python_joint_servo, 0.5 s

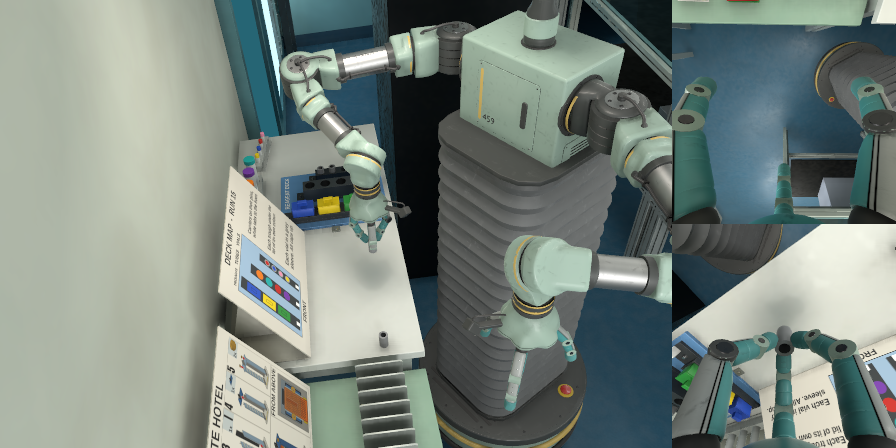R joints 90 34 -111 124 102 -85 118, 387 -130 133, 1 0 -100, 100 -3 1, 15, tips 0 -16 146, 15 8 146, -13 7 146. L joints 83 65 -75 105 -133 124 -93, 455 383 270, 0 0 -100, 0 -100 0, 142, tips 0 82 147, 71 -41 147, -71 -41 147. Torso joints 511. Base. Camera 962 723 1136, -36 -64 -67, -81 57 -11
right.servo_j([1.565, 0.587, -1.946, 2.156, 1.773, -1.491, 2.067])
right.gripper.move(0.015)
right.move_thumb(0.000, -0.016, 0.146)
right.move_index(0.015, 0.008, 0.146)
right.move_middle(-0.013, 0.007, 0.146)
left.servo_j([1.457, 1.132, -1.306, 1.838, -2.327, 2.159, -1.623])
left.gripper.move(0.142)
left.move_thumb(0.000, 0.082, 0.147)
left.move_index(0.071, -0.041, 0.147)
left.move_middle(-0.071, -0.041, 0.147)
torso.move(0.511)
base.move(0.000, 0.000, 0.000)

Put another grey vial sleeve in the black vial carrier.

right.servo_j([1.581, 1.011, -2.010, 2.326, 1.698, -1.495, 1.915])
right.gripper.move(0.001)
right.move_thumb(0.000, -0.011, 0.144)
right.move_index(0.008, 0.004, 0.143)
right.move_middle(-0.005, 0.003, 0.142)
left.servo_j([1.457, 1.133, -1.306, 1.837, -2.328, 2.158, -1.625])
